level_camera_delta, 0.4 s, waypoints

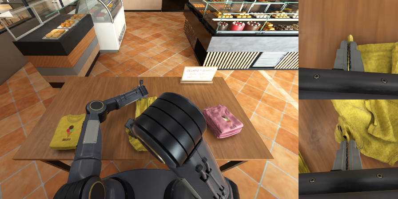R -90 642 340, -23 86 46, 82 43 -39, 2. L -92 742 689, -20 79 57, 97 25 -1, 3. Base. Head 0 49. Camera 1592, 0 75 66, 100 0 0

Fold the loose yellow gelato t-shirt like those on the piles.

R509505499499503501503 L501502502500500503498 B500500500 E501500
